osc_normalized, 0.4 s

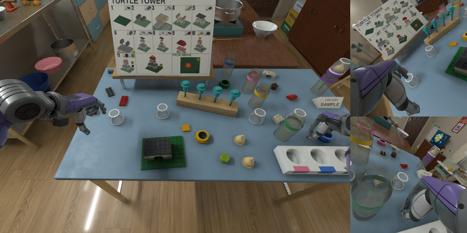R 475 -521 807, 0 0 -100, 84 -54 0, 14, tips 15 27 124, 16 68 125, 6 43 70, -10 40 62. L 472 269 888, 0 0 -100, -94 34 -1, 50, tips 15 -2 124, 15 -91 125, 6 -44 74, -10 -40 66. Base. Head 0 52. Camera 159 0 1313, 61 0 -79, 0 -100 0

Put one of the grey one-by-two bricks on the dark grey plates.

[-0.044, -0.068, 0.070, 0.001, 0.010, 0.000, 0.99, 0.000, 0.000, 0.000, 0.000, 0.000, 0.000, 0.000, 0.000, -0.022, 0.000, 0.006, -0.020, 0.000, 0.000, 0.000, 0.000, 0.000, 0.000, -0.04, 0.000, 0.000, 0.000, 0.000, 0.000, 0.000, 0.000, 0.000, 0.000, 0.000, 0.000, 0.000, 0.000, 0.000, 0.000, 0.000, 0.000]
